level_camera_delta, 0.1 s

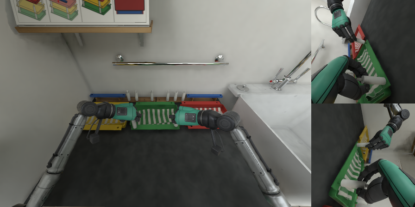R 108 405 323, -6 73 68, -100 -9 1, 14, tips 14 31 124, 24 59 125, 6 60 125, -10 43 56, -22 42 51. L -110 420 333, 8 87 49, -99 11 -2, 10, tips 15 -32 124, 23 -60 125, 6 -54 122, -10 -43 56, -22 -42 51. Base. Head 0 33. Camera 511, 0 69 73, 100 0 0

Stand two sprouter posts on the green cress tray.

R501502501500500500486t504523492i497484494m500492497r500500500l500500500 L500500500500500500491t502486496i498512496m500501500r500500500l500500501
